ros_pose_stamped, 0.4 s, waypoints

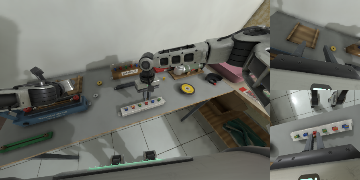R 378 -101 95, -22 -5 -97, -20 98 0, 11. L 474 329 154, 77 27 -57, 33 -94 0, 60. Base. Head -6 52. Camera 115 -8 517, 61 -6 -79, -10 -99 0
right_pose: {position: {x: 0.3785, y: -0.1009, z: 0.0946}, orientation: {x: 0.102, y: -0.988, z: 0.014, w: 0.115}}
right_gripper: {position: 0.0113}
left_pose: {position: {x: 0.4741, y: 0.3287, z: 0.1542}, orientation: {x: -0.874, y: -0.148, z: -0.456, w: 0.078}}
left_gripper: {position: 0.0604}
base: {forward: 0.0000, left: 0.0000, turn_left: 0.000}
head: {pan: -0.104, tilt: 0.908}

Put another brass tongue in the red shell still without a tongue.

right_pose: {position: {x: 0.3783, y: -0.1010, z: 0.0922}, orientation: {x: 0.100, y: -0.988, z: 0.015, w: 0.113}}
right_gripper: {position: 0.0000}
left_pose: {position: {x: 0.4741, y: 0.3286, z: 0.1543}, orientation: {x: -0.874, y: -0.148, z: -0.456, w: 0.078}}
base: {forward: 0.0001, left: 0.0000, turn_left: 0.000}
